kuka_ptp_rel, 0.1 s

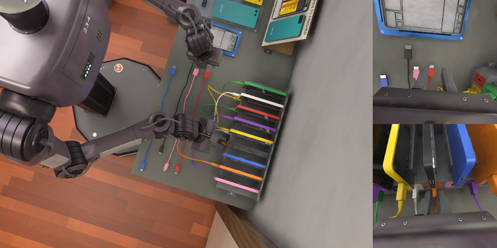R joints 3 12 -44 83 26 -43 22, 517 -68 38, 67 1 -74, 2 -100 0, 17. L joints -14 16 -10 107 -37 -75 143, 390 185 59, 21 0 -98, 98 1 21, 28. Torso joints 899. Base. Camera 429 -171 1334, -4 10 -99, 95 31 0

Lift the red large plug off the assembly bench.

R: PTP_REL {A1 -0.86, A2 1.25, A3 -0.91, A4 2.95, A5 1.46, A6 -1.46, A7 -0.53}
L: PTP_REL {A1 1.65, A2 -3.23, A3 2.08, A4 -2.85, A5 -2.00, A6 -2.73, A7 -1.41}
